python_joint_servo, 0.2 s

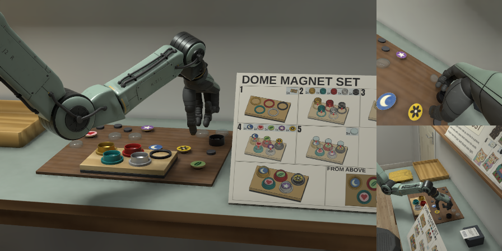R joints 36 31 81 19 -81 -30, 664 -325 76, -1 1 -100, 100 -7 -1, 52, tips 19 21 148, 31 91 150, 8 92 149, -13 49 80. Torso joints 632. Base. Camera -882 -771 622, 90 28 -32, 28 -96 -3
arm.servo_j([0.632, 0.541, 1.406, 0.334, -1.407, -0.521])
arm.gripper.move(0.052)
arm.move_thumb(0.019, 0.021, 0.148)
arm.move_index(0.031, 0.091, 0.150)
arm.move_middle(0.008, 0.092, 0.149)
arm.move_ring(-0.013, 0.049, 0.080)
torso.move(0.632)
base.move(0.000, 0.000, 0.000)

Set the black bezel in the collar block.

arm.servo_j([0.644, 0.626, 1.221, 0.346, -1.301, -0.569])
arm.move_thumb(0.020, 0.021, 0.148)
arm.move_ring(-0.013, 0.049, 0.079)
